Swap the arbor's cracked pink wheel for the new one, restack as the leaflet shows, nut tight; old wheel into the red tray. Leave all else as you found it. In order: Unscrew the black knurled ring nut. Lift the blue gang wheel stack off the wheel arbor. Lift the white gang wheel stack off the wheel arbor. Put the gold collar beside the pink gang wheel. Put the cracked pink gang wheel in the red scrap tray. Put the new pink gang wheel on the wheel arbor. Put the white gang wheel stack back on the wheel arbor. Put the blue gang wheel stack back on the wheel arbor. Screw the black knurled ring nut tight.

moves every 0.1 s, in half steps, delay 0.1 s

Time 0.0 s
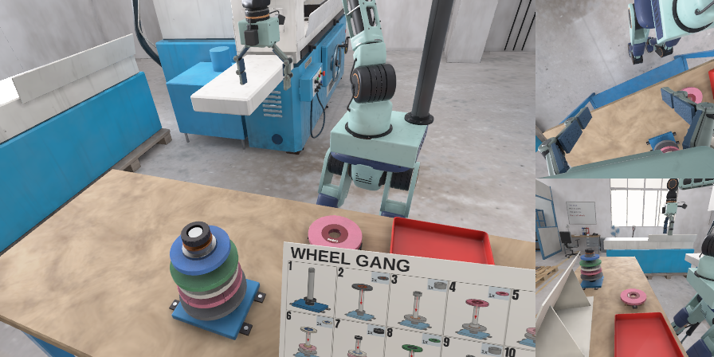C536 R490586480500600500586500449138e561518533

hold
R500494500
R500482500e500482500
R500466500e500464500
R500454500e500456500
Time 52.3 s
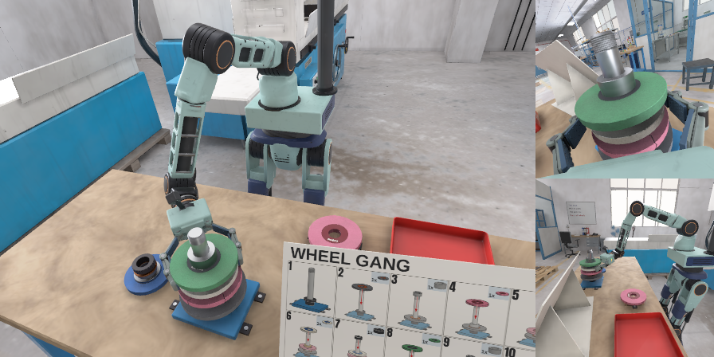C536 R456637355538519410408501461128e463545437

R500422500
R502414501
R502412501
R500414500
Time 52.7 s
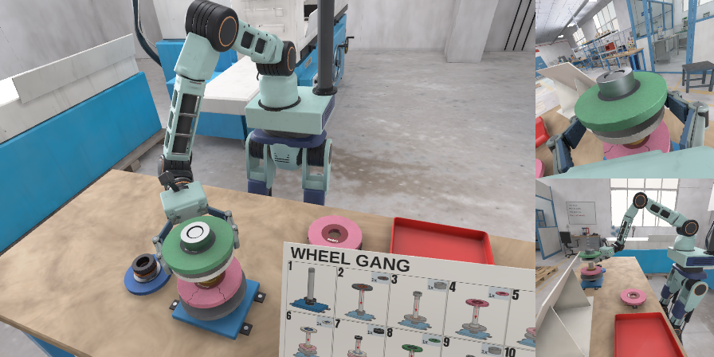C536 R456622355538518409408501461128e466534441

R500418500e521450525
R499420502
R493434505
R484450510
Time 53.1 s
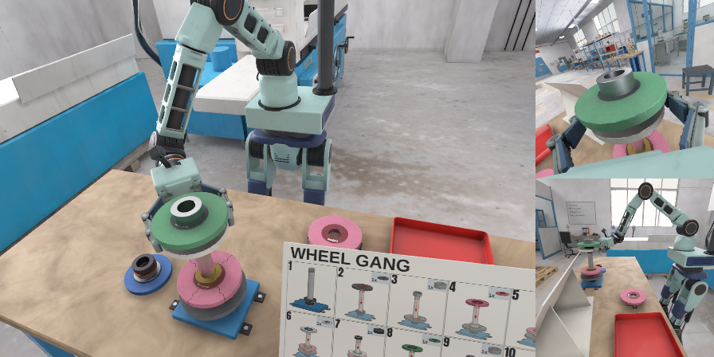C536 R456606355538518410408501461128e471523447

R458470522
R436484532
R415502541
R411520543e447538497
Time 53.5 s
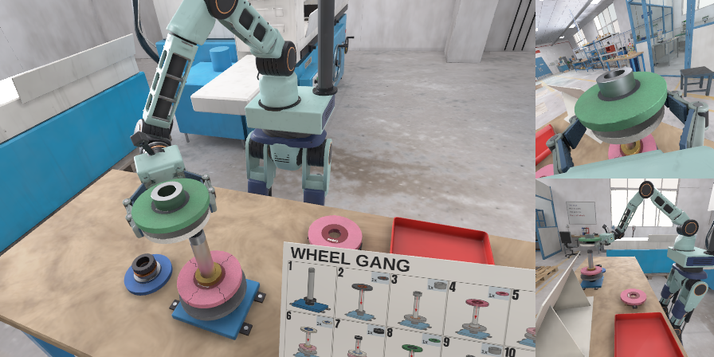C536 R446601360539518410408501461128e468520451

R414540540e445552490
R424558538
R432568534
R439574532
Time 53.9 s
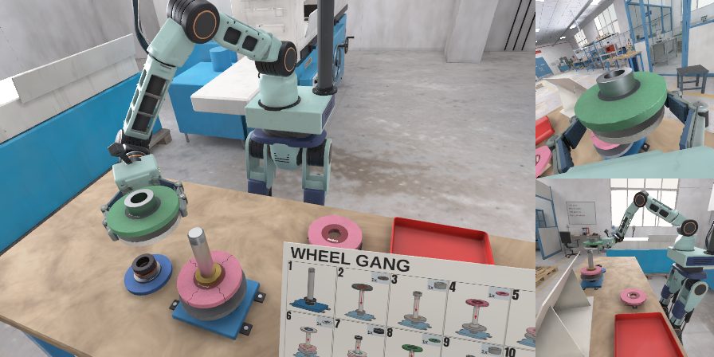C536 R427612368539518410408501460128e455531450

R444580529
R448584524e453582500
R451586524e457588501
R455586522e461588506
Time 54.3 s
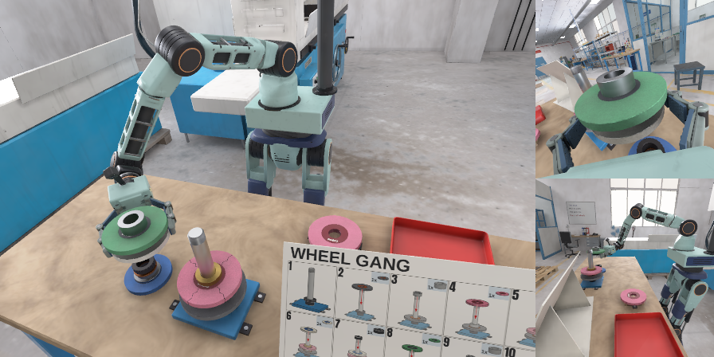C536 R415631373539517410408501460128e443548450

R466580518
R480568512
R492546506
R499528504
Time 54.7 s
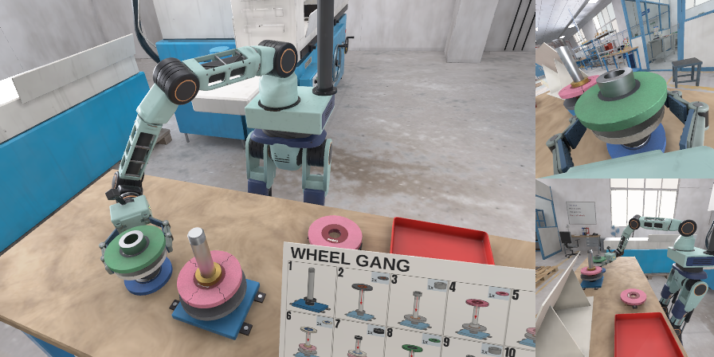C536 R409647376539517410408502461128e435567452

R500514503
R502508501
R500504500
hold
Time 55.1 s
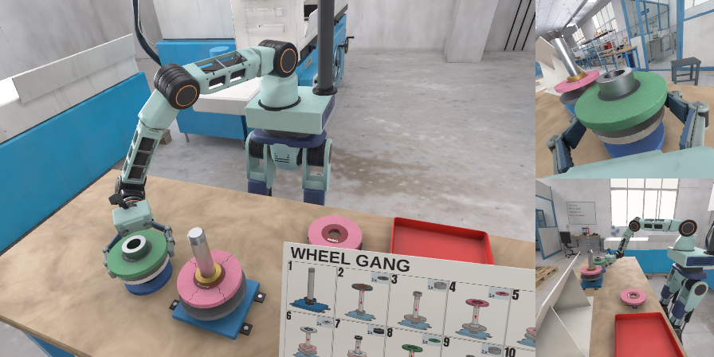C536 R409652376538517409408501461128e434570452

hold
R500496500500500500500
hold
hold
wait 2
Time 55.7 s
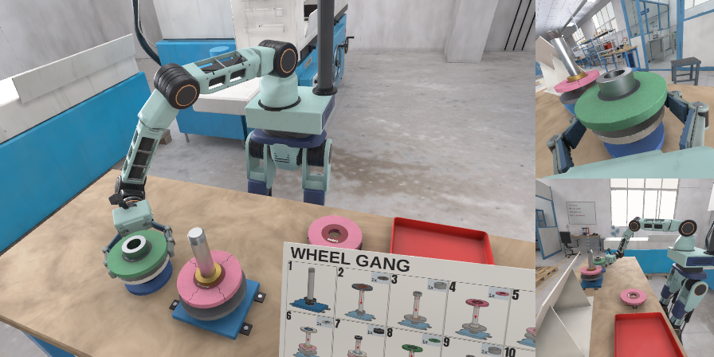C536 R409652376538518409408501461128e434570452

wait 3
R500498500500500500510
hold
R500502503
hold
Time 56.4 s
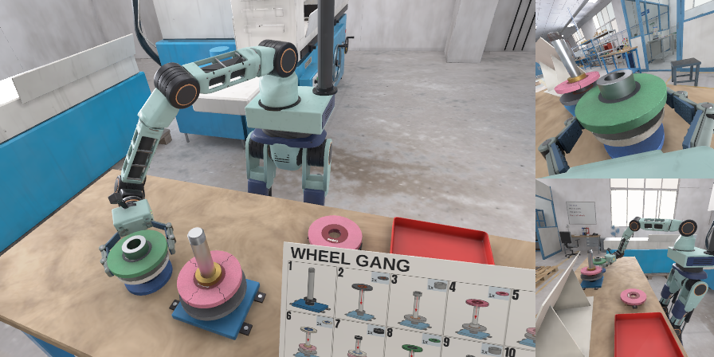C536 R408651376538517409408500461138e434570452

R500506506
R494508519
R486508532501500498500
R481502544
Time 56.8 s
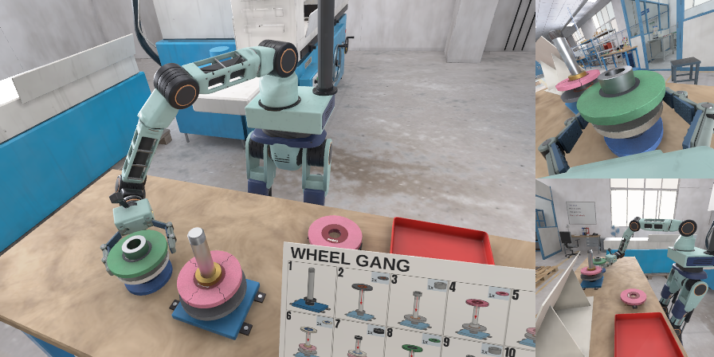C536 R408652379538517409408501461138e434570453

R477490549503498503500
R475464545512494510500
R475438536524490518500e521420491
R487422525532486524500e548396478
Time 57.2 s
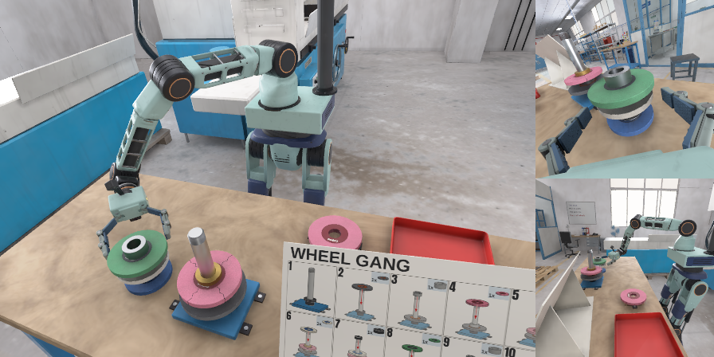C536 R403650388539522411408500460138e431566456

R505418512538484529460
R534418497541482532460
R561424484539484531460
R580432473536486528460e626402468
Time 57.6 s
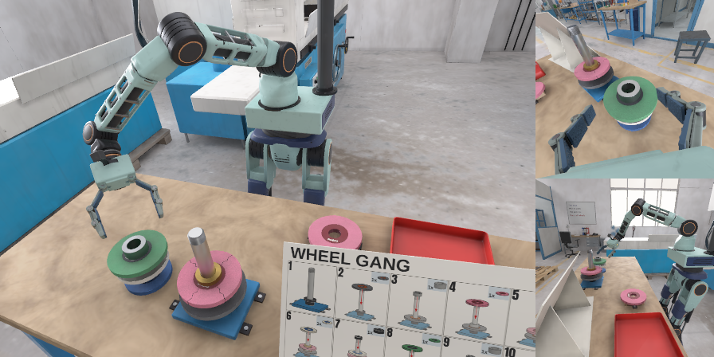C536 R406631391540556427415493448119e445542451

R590444468533486526464e630422474
R596454461535484527500e633438479
R597466454539482531500e633458479
R595482444541482532500e626486475
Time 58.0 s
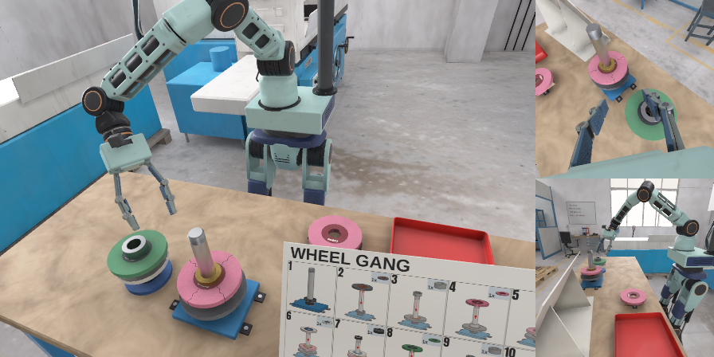C536 R425619384532580449423491437076e473524445

R592498434541482532500e615514469
R586516429541484532500e597542459
R576526426538484529500e577568452
R566534428533486526500e553582453
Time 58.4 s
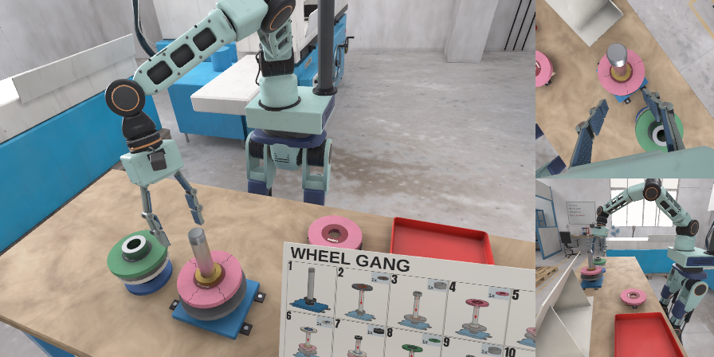C536 R442619372517595476432494427076e497526438

R554538436527488523500
R537532453518492515500
R523522470511496509500
R509510486505498504500
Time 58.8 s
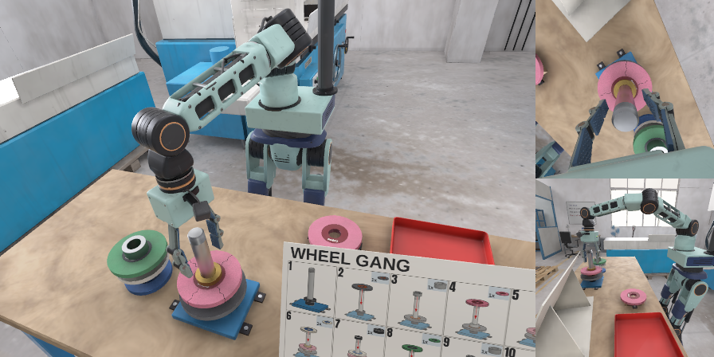C536 R454627359502600498440500420076e505543430

hold
hold
hold
hold
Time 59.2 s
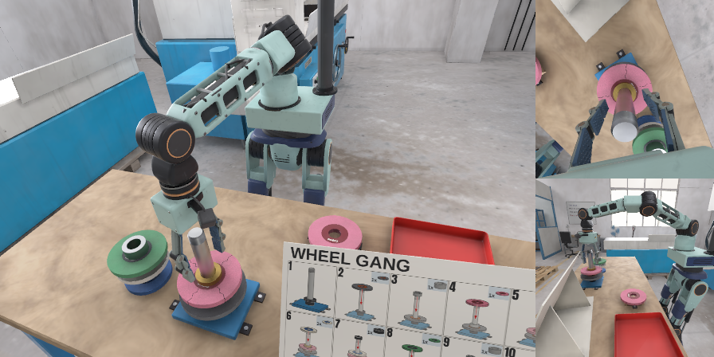C536 R455628357500600501440500420076e504546429

R500510500
R500520500
R500530500
R498532499
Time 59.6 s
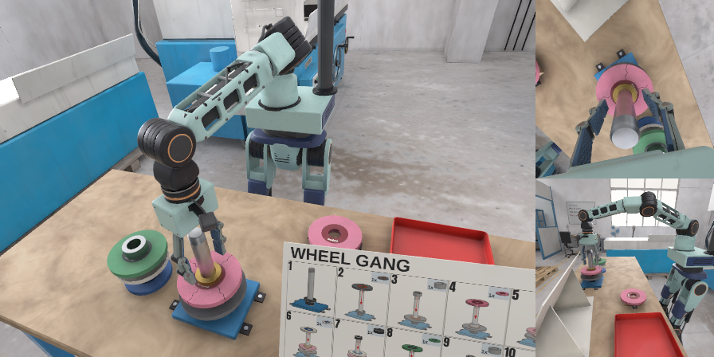C536 R455631357500600500440500420076e504546428

R498530499
R500522500
R500512500
hold
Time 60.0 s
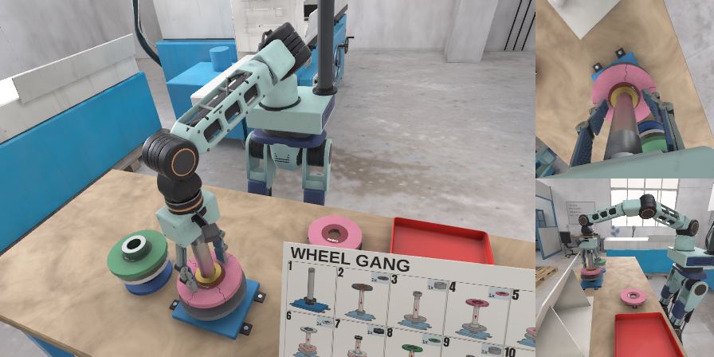C536 R455637357500600500440500420076e504549427

R500500500
R502500501500500500460
R502500501500500500460
R500500500500500500460
R498500499500500500460
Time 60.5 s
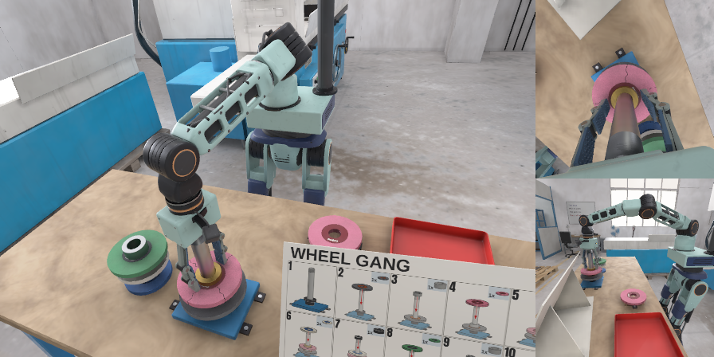C536 R455637357500600500440500420064e505549427

R500500500500500500490
R500500500500500500490
R500498500500500500490
R500490500
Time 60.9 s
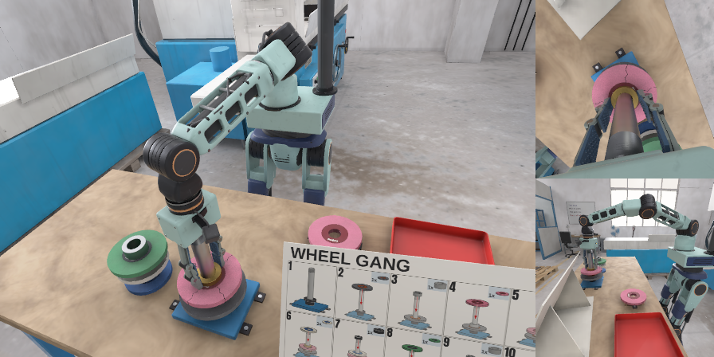C536 R455637357500600500440500420055e504549427

R500476500
R500454500
R500434500
R500416500
